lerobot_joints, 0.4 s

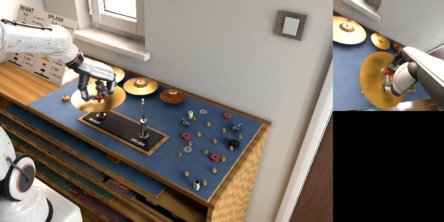R joints -23 -13 128 -50 52 53, 503 104 107, -3 1 -100, 92 -39 -3, 9, tips 25 45 155, 25 87 156, 9 63 91, -14 60 81, -31 59 74. Torso joints 365. Base. Camera -180 -644 752, 68 45 -58, 56 -83 2
{"j1.pos": -22.6, "j2.pos": -13.4, "j3.pos": 128.2, "j4.pos": -49.6, "j5.pos": 52.0, "j6.pos": 53.1, "grip.pos": 7, "thumb_x.pos": 24.9, "thumb_y.pos": 44.6, "thumb_z.pos": 154.6, "index_x.pos": 25.3, "index_y.pos": 87.5, "index_z.pos": 156.3, "middle_x.pos": 8.8, "middle_y.pos": 62.9, "middle_z.pos": 91.5, "ring_x.pos": -14.4, "ring_y.pos": 60.2, "ring_z.pos": 81.4, "little_x.pos": -30.7, "little_y.pos": 58.6, "little_z.pos": 73.9, "t1.pos": 365.5, "forward.pos": 0.0, "left.pos": 0.0, "turn_left.pos": 0.0}

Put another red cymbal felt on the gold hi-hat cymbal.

{"j1.pos": -22.3, "j2.pos": -13.5, "j3.pos": 128.5, "j4.pos": -49.1, "j5.pos": 51.2, "j6.pos": 53.2, "grip.pos": 0, "thumb_x.pos": 25.0, "thumb_y.pos": 48.3, "thumb_z.pos": 153.4, "index_x.pos": 25.9, "index_y.pos": 85.3, "index_z.pos": 154.9, "middle_x.pos": 8.8, "middle_y.pos": 62.6, "middle_z.pos": 92.0, "ring_x.pos": -14.6, "ring_y.pos": 60.6, "ring_z.pos": 81.2, "little_x.pos": -30.1, "little_y.pos": 58.5, "little_z.pos": 73.8, "t1.pos": 365.4, "forward.pos": 0.0, "left.pos": -0.1, "turn_left.pos": 0.0}
